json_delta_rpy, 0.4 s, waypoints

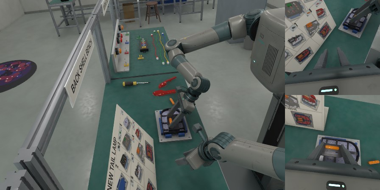R 555 11 924, 55 -1 -83, -2 -100 0, 70. L 549 289 974, 36 -47 -81, -79 -61 0, 40. Base. Camera 671 804 1705, 2 -80 -60, -99 5 -10

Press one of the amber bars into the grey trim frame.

{"right": {"position": {"x": -0.2, "y": 0.8, "z": 4.0}, "rotation": {"roll": 0.0, "pitch": 0.1, "yaw": 0.0}, "grip": 0.60}, "left": {"position": {"x": 0.1, "y": -0.1, "z": -0.1}}, "base": {"forward": 0.1, "left": 0.0, "turn_left": 0.0}}
